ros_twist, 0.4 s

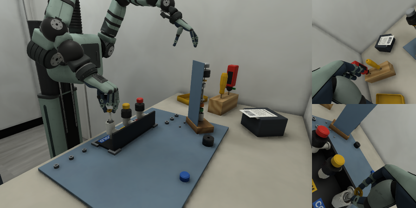R 408 -336 132, 6 1 -100, 100 -1 6, 8, tips 13 24 105, 13 52 105, 5 37 54, -9 35 48. L 571 115 318, 0 0 -100, -100 0 0, 81, tips 13 10 103, 18 -89 104, 3 -89 105, -11 -90 102. Base. Camera 691 -817 352, -25 91 -34, 96 27 2

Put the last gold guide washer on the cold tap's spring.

right_twist: {linear: {x: -0.001, y: -0.001, z: -0.052}, angular: {x: 0.00, y: 0.00, z: 0.00}}
right_gripper: {position: 0.000}
right_thumb: {thumb_x: 0.000, thumb_y: 0.000, thumb_z: 0.000}
right_index: {index_x: 0.000, index_y: 0.000, index_z: 0.000}
right_middle: {middle_x: 0.000, middle_y: 0.000, middle_z: 0.000}
right_ring: {ring_x: 0.000, ring_y: 0.000, ring_z: 0.000}
left_twist: {linear: {x: 0.000, y: 0.000, z: 0.000}, angular: {x: 0.00, y: 0.00, z: 0.00}}
left_gripper: {position: 0.081}
left_thumb: {thumb_x: 0.000, thumb_y: 0.000, thumb_z: 0.000}
left_index: {index_x: 0.000, index_y: 0.000, index_z: 0.000}
left_middle: {middle_x: 0.000, middle_y: 0.000, middle_z: 0.000}
left_ring: {ring_x: 0.000, ring_y: 0.000, ring_z: 0.000}
cmd_vel: {linear: {x: 0.000, y: 0.000}, angular: {z: 0.000}}
